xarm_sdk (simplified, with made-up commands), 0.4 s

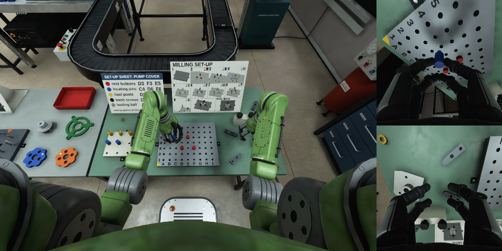R 438 -300 121, 0 0 -100, 0 100 0, 34, tips 18 -25 146, 18 25 147, -18 25 147, -18 -25 147. L 435 60 100, -18 -29 -94, 86 -50 -1, 14, tips 18 15 146, 18 -15 146, -18 -4 146, -18 6 146. Base. Head 0 60. Camera 99 -1 809, 50 0 -87, 0 -100 0
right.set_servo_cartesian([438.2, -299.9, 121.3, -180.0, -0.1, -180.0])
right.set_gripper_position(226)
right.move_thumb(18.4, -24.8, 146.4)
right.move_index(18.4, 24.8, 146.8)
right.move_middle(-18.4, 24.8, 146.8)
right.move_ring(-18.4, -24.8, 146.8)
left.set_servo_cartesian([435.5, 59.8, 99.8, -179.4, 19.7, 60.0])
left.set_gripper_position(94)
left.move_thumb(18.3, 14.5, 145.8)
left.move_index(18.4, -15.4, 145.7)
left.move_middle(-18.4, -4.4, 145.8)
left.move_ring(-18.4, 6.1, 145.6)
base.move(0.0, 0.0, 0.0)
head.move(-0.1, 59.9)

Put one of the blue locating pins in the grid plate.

right.set_servo_cartesian([438.3, -299.6, 121.3, -180.0, -0.1, -180.0])
right.set_gripper_position(230)
right.move_thumb(18.4, -24.7, 146.5)
right.move_index(18.4, 25.2, 146.9)
right.move_middle(-18.4, 25.2, 146.9)
right.move_ring(-18.4, -25.2, 146.9)
left.set_servo_cartesian([436.0, 51.9, 72.0, -180.1, 19.8, 60.6])
left.set_gripper_position(0)
left.move_thumb(18.3, 1.9, 140.4)
left.move_index(18.4, 2.6, 137.7)
left.move_middle(-18.4, 13.9, 135.8)
left.move_ring(-18.4, -11.1, 136.1)
base.move(-0.1, 0.0, 0.0)
head.move(0.0, 59.9)
